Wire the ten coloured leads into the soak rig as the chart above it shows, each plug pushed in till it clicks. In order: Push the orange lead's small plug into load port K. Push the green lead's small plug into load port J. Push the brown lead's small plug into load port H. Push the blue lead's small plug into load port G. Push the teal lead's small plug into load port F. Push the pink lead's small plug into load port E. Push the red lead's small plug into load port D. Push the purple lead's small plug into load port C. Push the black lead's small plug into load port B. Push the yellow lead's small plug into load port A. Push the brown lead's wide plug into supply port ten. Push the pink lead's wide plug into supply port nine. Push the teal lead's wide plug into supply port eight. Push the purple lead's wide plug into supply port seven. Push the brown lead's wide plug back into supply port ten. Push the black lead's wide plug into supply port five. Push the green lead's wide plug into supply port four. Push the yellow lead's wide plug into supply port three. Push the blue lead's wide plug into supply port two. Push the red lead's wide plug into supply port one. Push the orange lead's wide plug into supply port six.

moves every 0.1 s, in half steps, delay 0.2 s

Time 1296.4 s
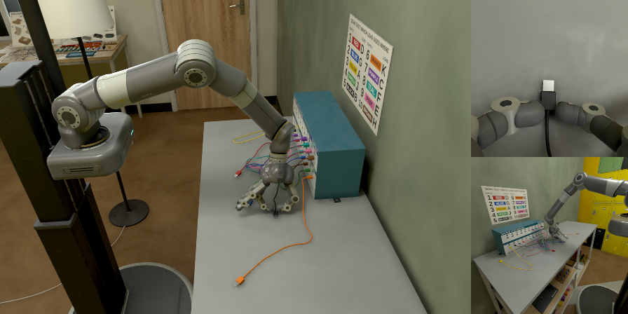C534 R525721492491591461401494508010t500483656i530625657m500516660r470624657e471586488

Rt500497504
Rt500496505
hold
R498502498t500495506
R498498500t500493506m500502500
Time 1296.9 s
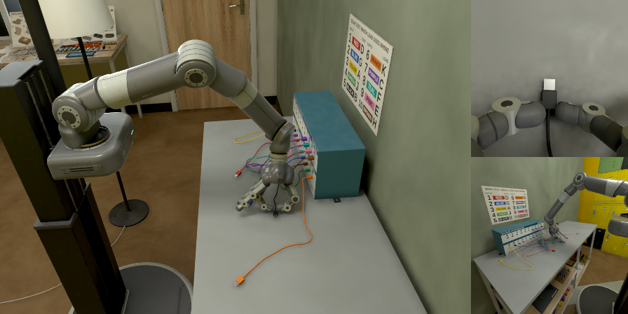C534 R525722492491591461401494508009t500484655i530625657m500516660r470624657e472586488

R498494498t500492505
R499494496
R501496494
R502500491t500497501
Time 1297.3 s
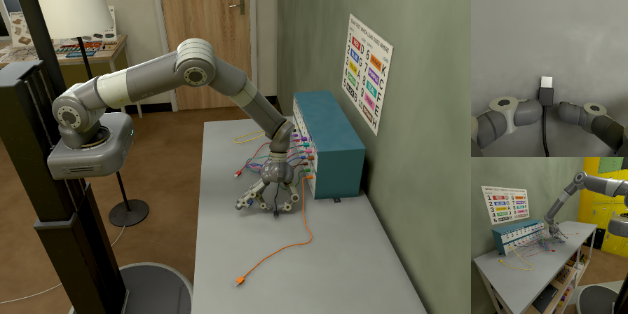C534 R525720492491591460401494508015t500479660i530625657m500518660r470624657e471585488

R501506494t500499500e503508493
R500512498t500500499e503512495
R500514498e504512499
R498516498498500500500t500500501e504512501
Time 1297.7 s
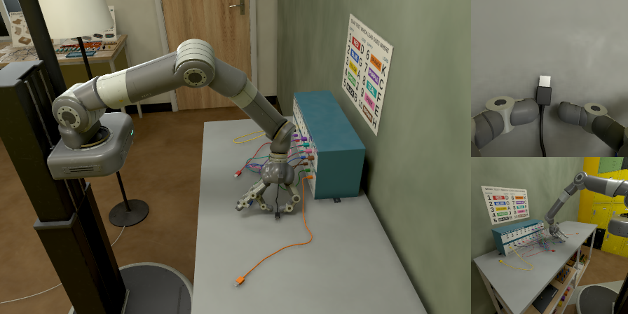C534 R525720491491591461401494508018t500477660i530625657m500518660r470624657e471585487

Rt500500501
hold
hold
R497508497
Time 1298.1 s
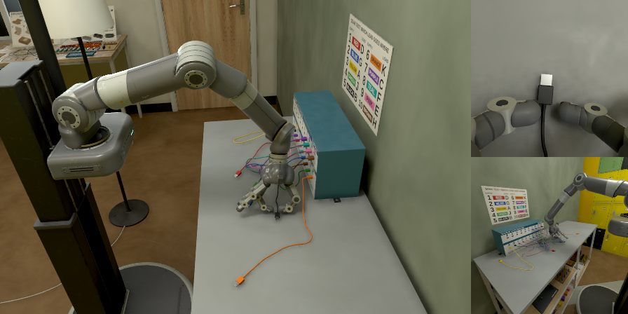C534 R525722491492591460400494508015t500479657i530625657m500518660r470624657e472586487

hold
Rt500498503
R498504498
R498498500t500498504
R498490500
R498482500
R500482500
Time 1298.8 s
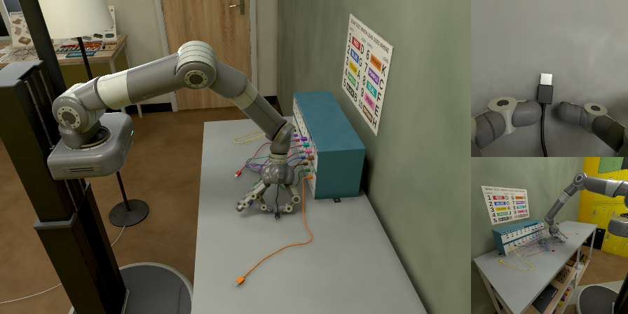C534 R525721491491591460401494508015t500479658i530625657m500518660r470624657e471586487

R500490500t500501499
Rt500502498
hold
hold
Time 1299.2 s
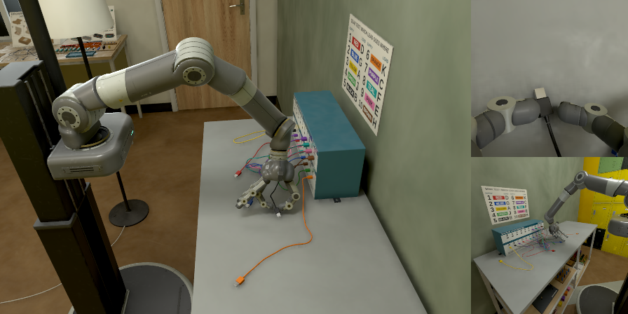C534 R525718491491591460401494508016t500478660i530625657m500518660r470624657e471584487

hold
Rt500500499
hold
hold
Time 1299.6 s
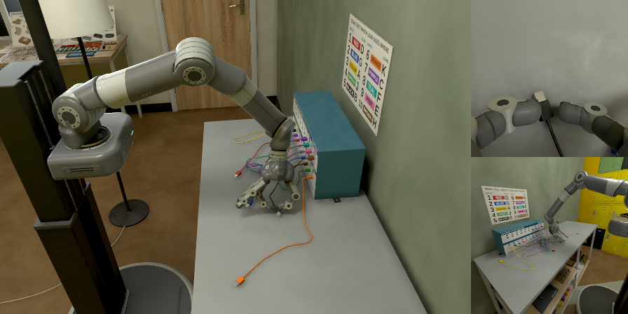C534 R525718491491591460401494508015t500480659i530625657m500518660r470624657e471584487

hold
hold
hold
hold
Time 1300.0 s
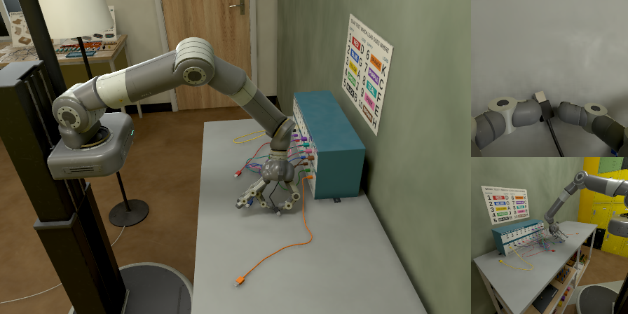C534 R525718491491591460401494508015t500480658i530625657m500518660r470624657e471584487

hold
hold
hold
R501496506520484496500
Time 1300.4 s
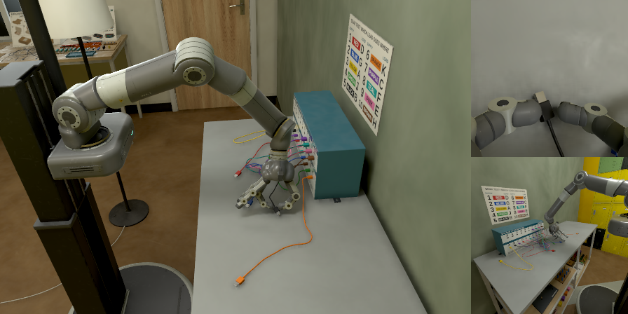C534 R525718491491591460401494508015t500480658i530625657m500518660r470624657e471584487

R503494512536470494500t500504500m500495500
R499492506527478494500t500505500
Rm500495500
Rt500504500m500495500
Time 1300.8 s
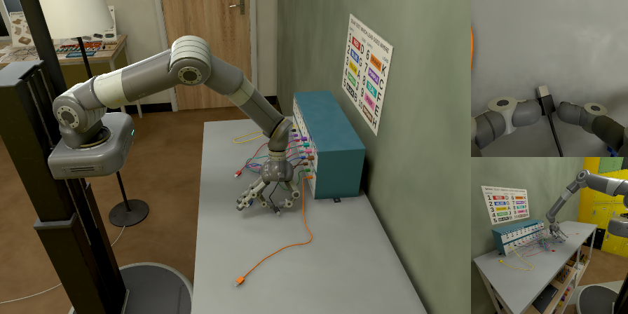C534 R525718493497596471400495496014t500480658i530625657m500517660r470624657e468580479

Rt500504500m500495500
Rt500504500m500495500
R500500498t500504500m500496500
R500506502t500504500
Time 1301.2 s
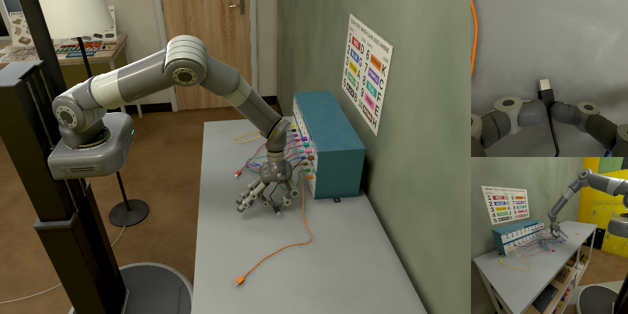C534 R526717494499597476400497492002t500485658i530625657m500511660r470624657e467579476

R502510502t500500499i500499501m500498499
R504512499t500502498i500495504m500495497r500495504
R506512501i500493506r500493506
R507510503t500502499i500493506m500496498r500493506
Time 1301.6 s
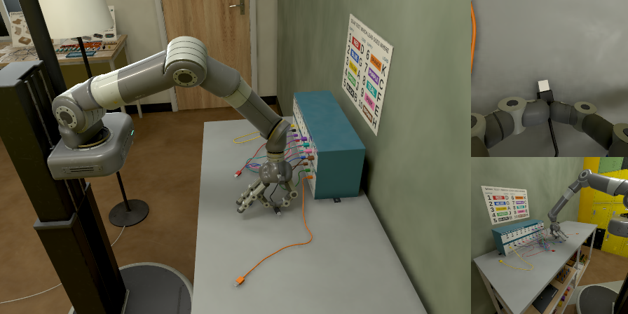C534 R526719494499597476400497493000t500488658i530625657m500508661r470624657e467580476

R506508501500502500500i500492506r500492506
R507506494500518500500
R506502489500530500500i500496503r500496503
R506502489500522500500i500497502r500497502
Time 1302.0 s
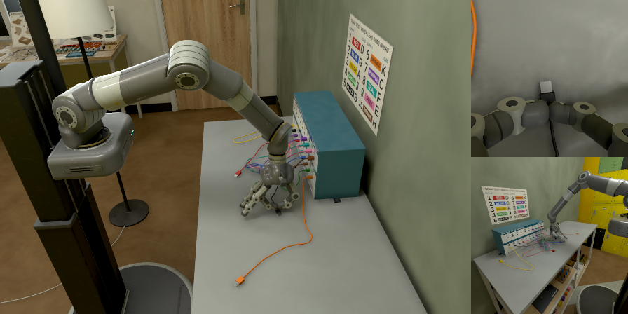C534 R527721494499597476400497493000t500488657i530617664m500507660r470617664e468583477

R504502491i500497502r500497502
R501502494
hold
R500500500
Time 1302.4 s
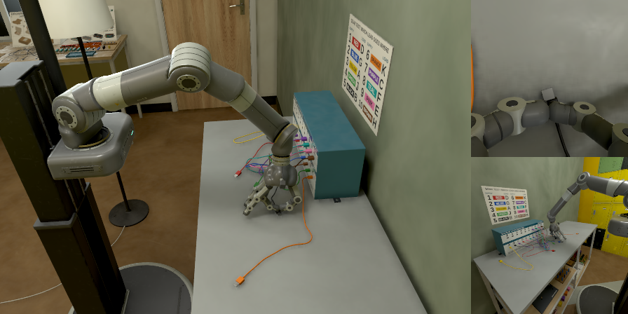C534 R528721492495597476400497508000t500488657i530612667m500507660r470612667e469584477

R500496500
R500492500
R500490500
hold
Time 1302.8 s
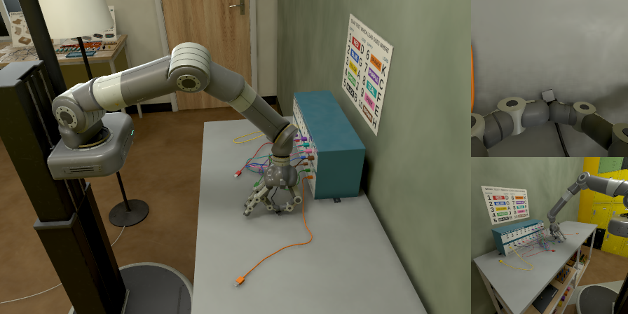C534 R528721491495597476400497508000t500488658i530611668m500507660r470611667e469584477

hold
hold
hold
R500494500
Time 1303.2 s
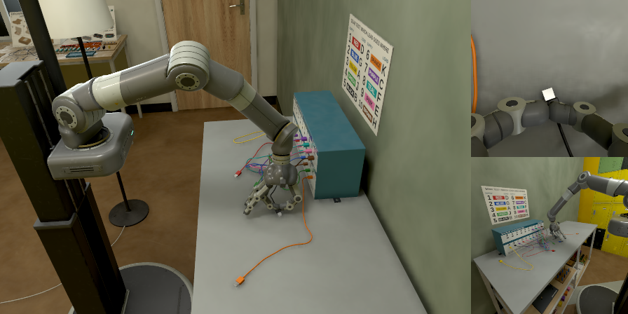C534 R528719491495597476400497508000t500488658i530611668m500507660r470611667e468583477

R498490500498496500500
R493490506488468501500t500500499i500503498m500499499r500503498
R490494510479444498500t500498500i500509493m500502500r500509493
R490496512485458499500t500493501i500513490m500510500r500513490
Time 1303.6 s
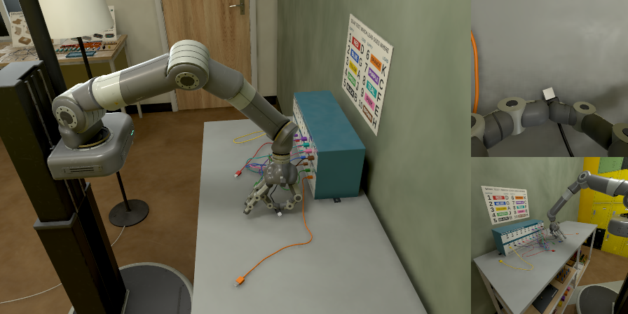C534 R528718491495597476400497507000t500488658i530611668m500507660r470611667e468582477

R493500506t500493501i500511491
R498500498500498500500t500495500i500506495
hold
hold
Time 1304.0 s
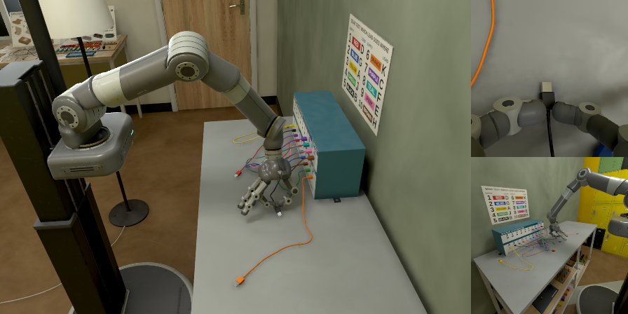C534 R526717493504594466402497479008t500483658i530622659m500515660r470623659e468579482

Rt500499500
hold
R500500500
R500500500502500500500
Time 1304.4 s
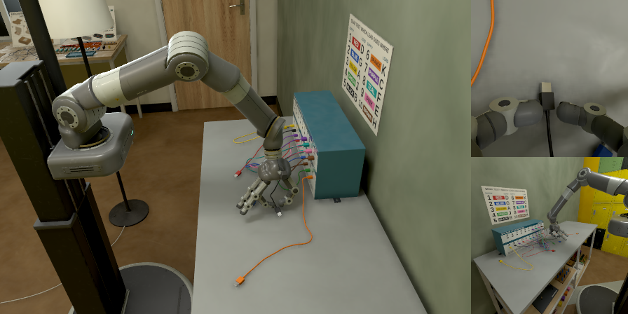C534 R526717493504594466402497479013t500481658i530624657m500517660r470624657e468578482

R502500500521494504500
R503500497539488508500
R503504493529490504500
R502512498513496501500e494518460
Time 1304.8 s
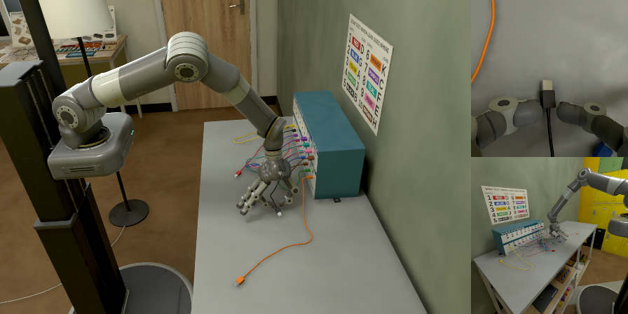C534 R527718494503596473403497477013t500480658i530624657m500517660r470624657e467578477

R499516506
R500514500
R501508496
hold
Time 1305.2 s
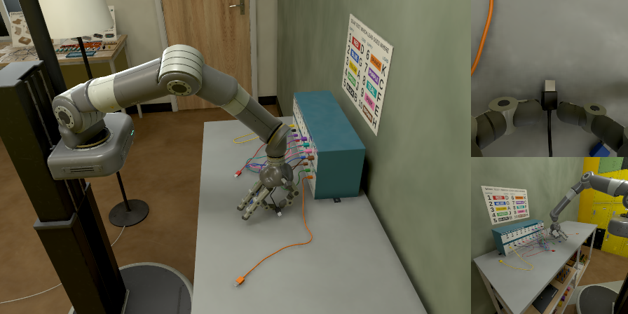C534 R527720494502599486404498472013t500480658i530624657m500517660r470624657e465582467

hold
hold
hold
hold
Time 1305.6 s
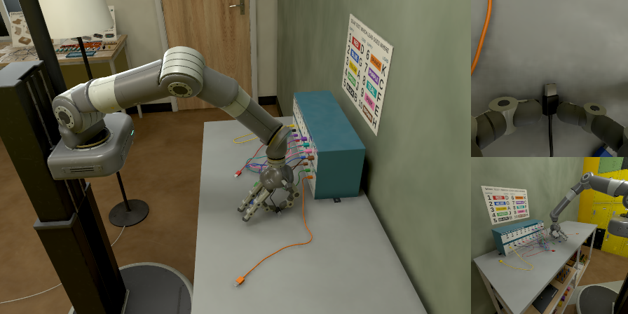C534 R527721493502599486404498473013t500480658i530624657m500517660r470624657e465583467

hold
R498496500
R498494498
R496494499
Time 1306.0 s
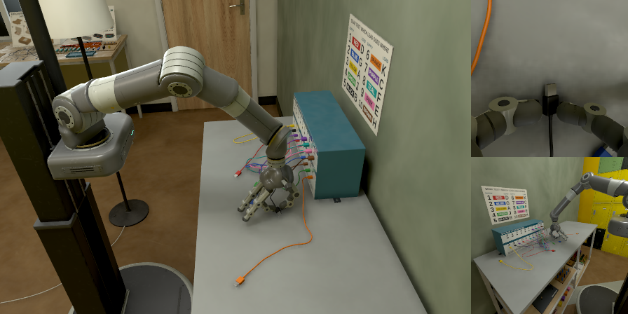C534 R527721493502599486404498473013t500480658i530624657m500517660r470624657e465583467

R496498499
hold
hold
hold
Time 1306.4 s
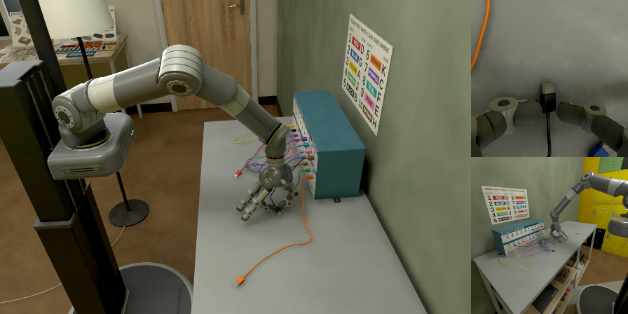C534 R526720493502599486404498473013t500480658i530624657m500517660r470624657e465582467

hold
R503488495509494502500t500501500m500499500
R506478490516490507500t500502499i500496503m500497498r500497502
R509486477517494511500t500504500i500501500m500496500r500501499
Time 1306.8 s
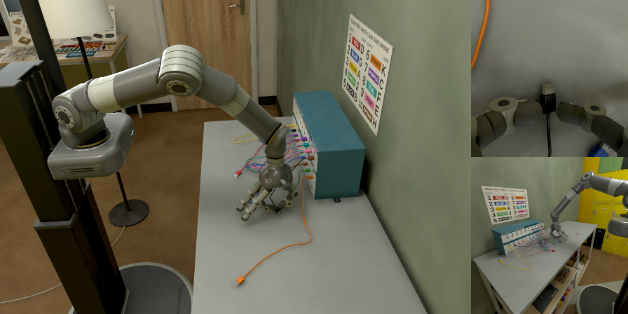C534 R526720493502599486404498473013t500480658i530624657m500517660r470624657e465582467

R511502473515498511500t500505500m500495500
R510510481510500506500m500496501r500502498
R504514489t500504500m500495500
R501508496t500504500m500495500
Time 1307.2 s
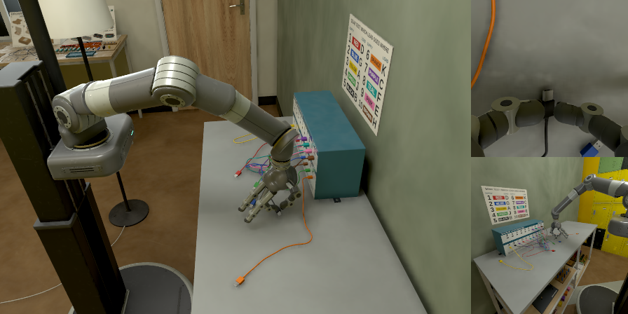C534 R528717489496600497405495468007t500483658i530624657m500514660r470624657e462586457

R500504500t500504500m500495500
R502504502t500504500m500497500
R502510502t500501499i500499501m500498499r500499501
R504510501t500502499i500494505m500496498r500496504
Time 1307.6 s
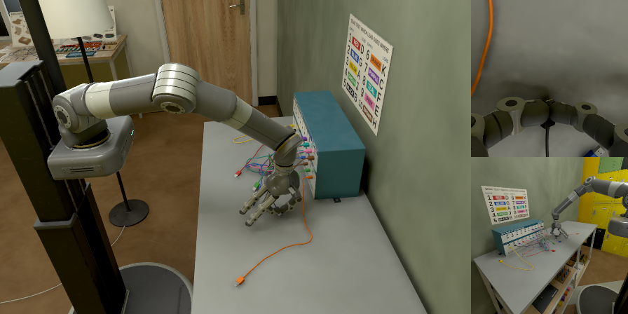C534 R529719488495600498405495468000t500488658i530625657m500509660r470624657e462589455

R504508501t500502498i500493506r500494505
R504506501i500492506m500496498r500492506
R500506502i500492506r500492506
R497504507i500493505r500494505
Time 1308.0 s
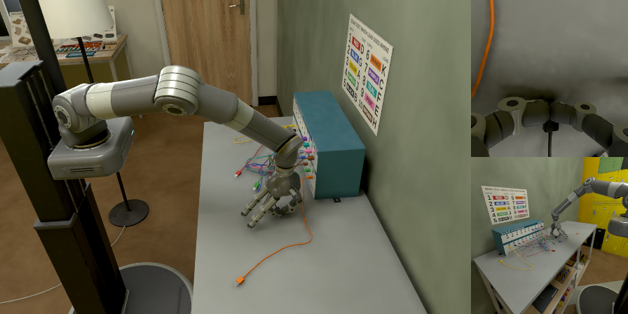C534 R530721488495600498405495468000t500488658i530620660m500508661r470621660e463590456

R496500511r500495504
R496500509i500497502
hold
R500494500
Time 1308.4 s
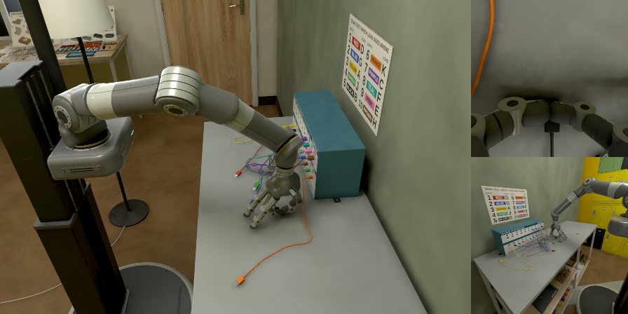C534 R529722489495600498405495468000t500488658i530612666m500508660r470613666e464591457

R500488498
R500480498t500500499i500503498m500498499r500503498
R498474500498498498500t500498500i500509493m500502500r500509493
R494474511484498491500t500493500i500512491m500508500r500512490
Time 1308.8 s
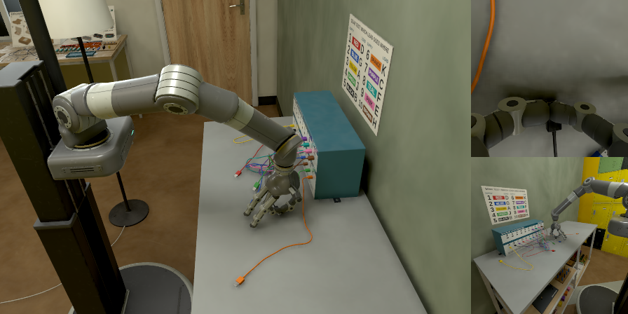C534 R529721490495600498405495468000t500488658i530611667m500508660r470612667e463590457

R487480525470500484500t500497500i500510492m500505500r500510492
R483486534477500487500t500491500i500506495m500510500
R484492532
R491498514
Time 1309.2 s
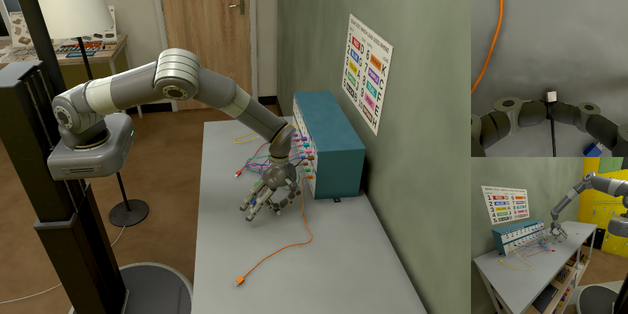C534 R528716492502599487405497468005t500484658i530622659m500513660r470622659e463580465

hold
hold
hold
hold
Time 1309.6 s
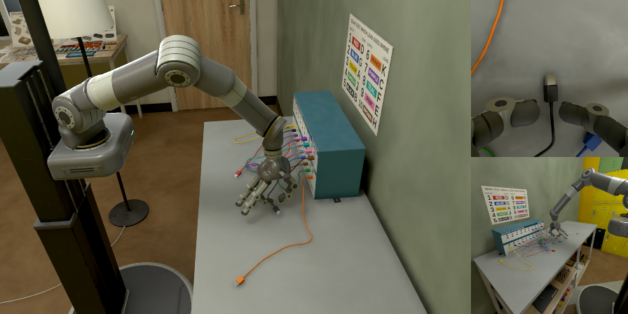C534 R526715496504598483405498468019t500478658i530624657m500520660r470625657e464577470

hold
hold
R495508497501492496500t500502500m500498499
R490516492500486492500t500503499i500496504m500497498r500497502
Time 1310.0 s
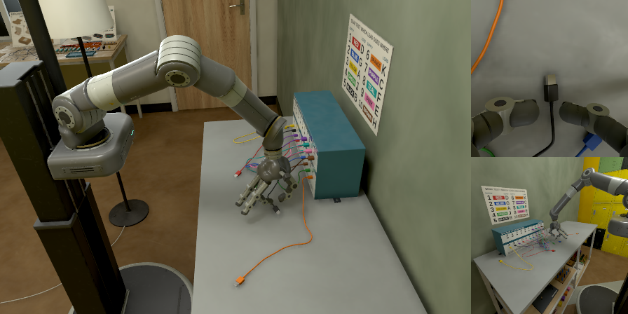C534 R526715496504599483405498468019t500477658i530624657m500520660r470625657e464577470

R492516490501490494500t500502500i500500501m500498499r500499500
R499514494t500502499i500496504m500498499r500496503
R503512497500500500500t500501500r500495504
R502508500i500496504
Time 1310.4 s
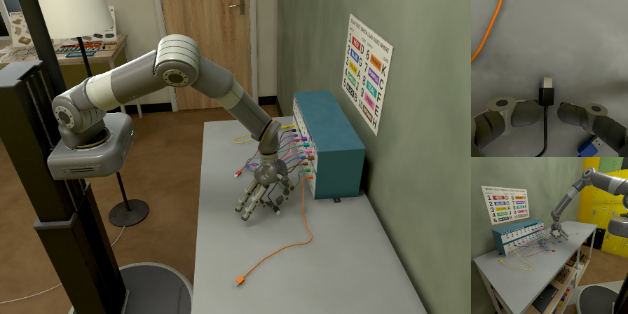C534 R524717495509598484408502461015t500479657i530623658m500518659r470622659e463576469

R500504500t500501500i500497503m500499500r500495504
Rt500500501i500505496m500500501r500506496
Rt500501500i500503498m500499500r500502499
Rt500500501i500505495m500501501r500506495
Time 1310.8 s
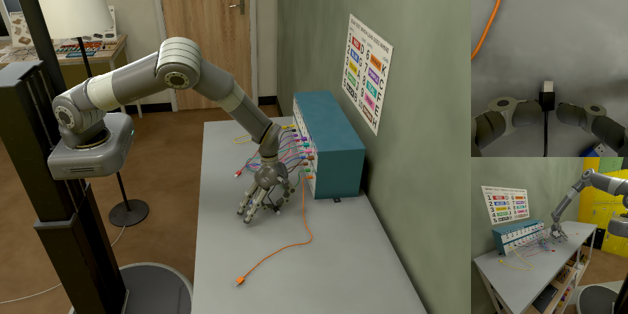C534 R525719494509598484408502461013t500480657i530619662m500517659r470617663e464578469

hold
R500500498
R499500496
R499502496r500501499
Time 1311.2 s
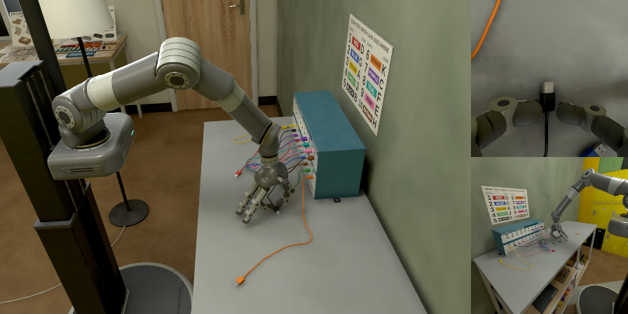C534 R525719494509598484408502461013t500480658i530623658m500517660r470623658e464578469

R500504498
R500506500
R500506500
R502506500
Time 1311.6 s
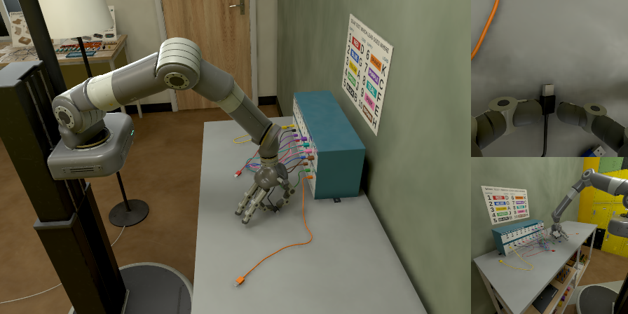C534 R525720494509598484408502461014t500480658i530624657m500517660r470624657e464578468

R502506502
R502504502
hold
hold
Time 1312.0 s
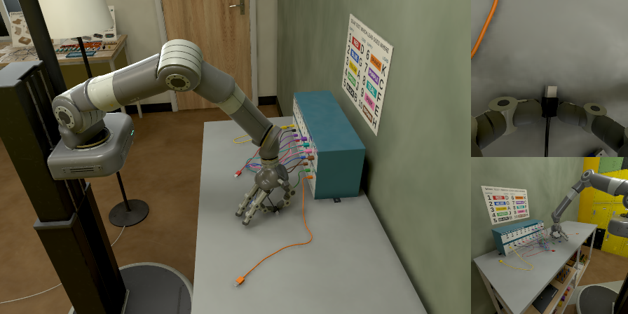C534 R525721494509598484408502461014t500480658i530624657m500517660r470625657e464579469

R498500500
Rt500505499m500496500
hold
Rt500502500m500500501
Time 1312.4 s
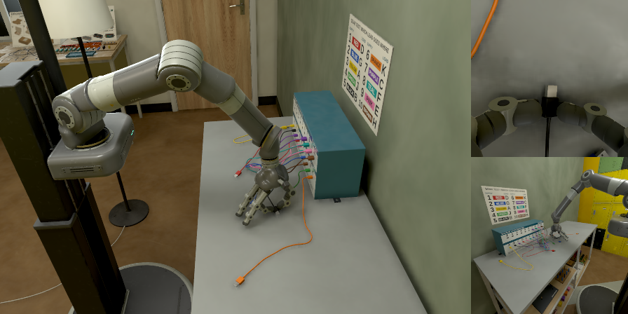C534 R525722494509598484408502461014t500480658i530624657m500518660r470625657e464580469

Rt500500499i500499501m500497498r500499501
Rt500501498i500495504m500494496r500494505
Rt500502498i500493506m500493495r500493506
R498498498t500504498i500492506m500493496r500492506
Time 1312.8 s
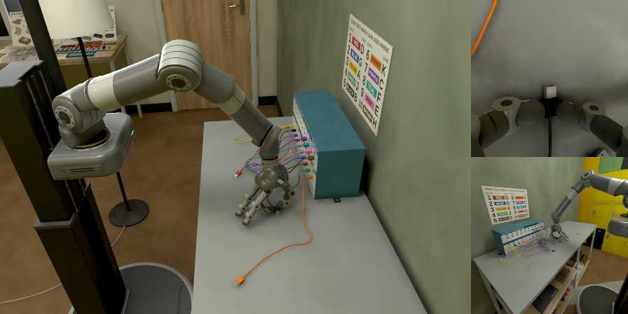C534 R525722494509598484408502461010t500483658i530624657m500517661r470625657e464579469

R500492500i500492506r500492506
R500488500i500492506r500492506
R500490500t500503499i500492505r500492505
Ri500492505r500492505
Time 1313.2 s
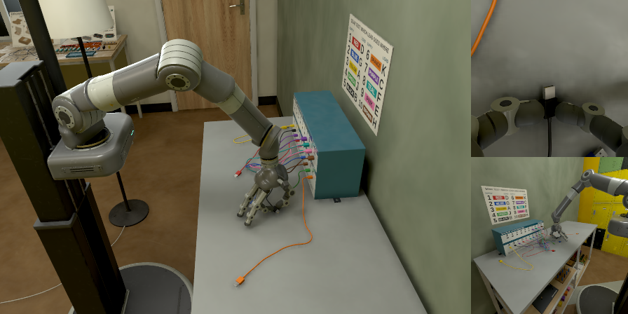C534 R525721494509598484408502461010t500483657i530616664m500516660r470617663e464579469

Ri500492505r500492505
Ri500492504r500492505
R500502500498500500500i500492504r500492505
R502504500486502501500i500493504m500494497r500492505
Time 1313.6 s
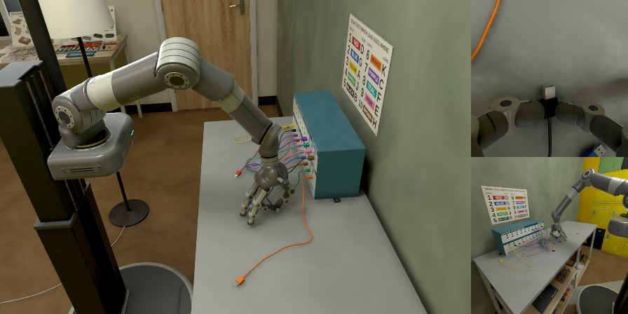C534 R525720494509598484408502461010t500483657i530606670m500516660r470608669e464578468

R502506502472504504500m500495497r500492505
R503508505466504503500t500502500i500498501e529518580
R503508505464506502500i500501500r500495502e528526582
R502508502465506499500i500503498r500497501e522526583
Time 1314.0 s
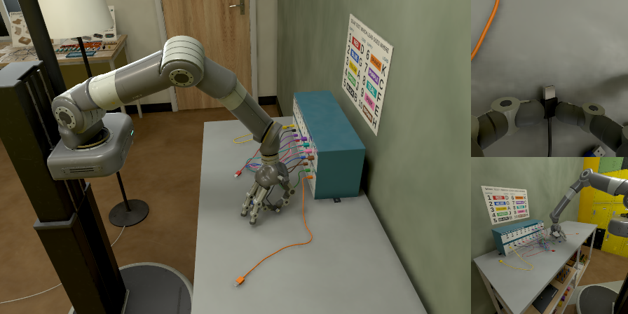C534 R525720493506596474407496463010t500483657i530598675m500516660r470604672e466579476

R503508503471504496500i500504498r500498501
R501508504483502496500i500504498r500499501
R500508500
R500508500i500503499m500496498r500498501
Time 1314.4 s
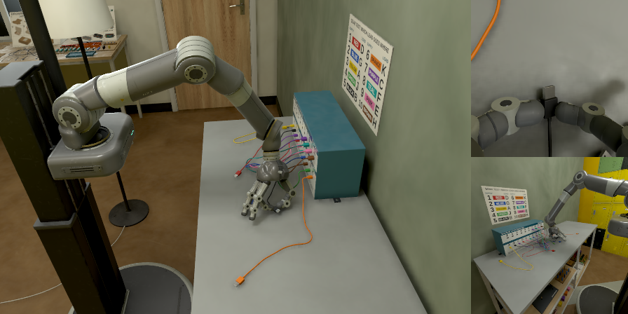C534 R525721494504587451406486468010t500482658i530599674m500516660r470605671e471584492

R498510500i500502499r500498501
Rt500501500r500499501
hold
hold
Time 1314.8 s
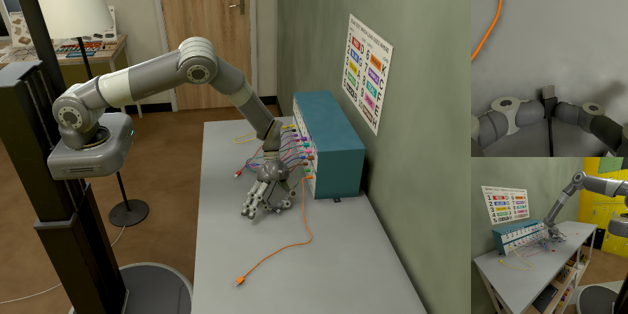C534 R526722494503586449406485469010t500482658i530604672m500516660r470606671e472586494

hold
hold
Rt500502499i500501499r500499500
hold
